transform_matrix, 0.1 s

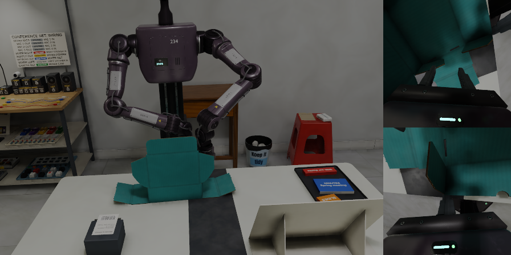R 246 100 43, 2 23 -97, 3 -97 -22, 0. L 407 136 83, -8 -1 -100, -87 49 6, 55. Base. Camera 1690 23 846, -92 4 -38, 7 100 -4
right matrix: 0.999 0.028 0.019 0.246 0.023 -0.974 0.225 0.100 0.025 -0.224 -0.974 0.043; gripper: 0.000
left matrix: -0.488 -0.869 -0.081 0.407 -0.871 0.490 -0.013 0.136 0.051 0.064 -0.997 0.083; gripper: 0.055
base: 0.000 0.000 0.000

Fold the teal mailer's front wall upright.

right matrix: 0.989 0.022 0.147 0.265 -0.015 -0.968 0.250 0.100 0.148 -0.250 -0.957 0.058
left matrix: -0.486 -0.868 -0.102 0.404 -0.873 0.488 0.001 0.139 0.049 0.090 -0.995 0.075; gripper: 0.056
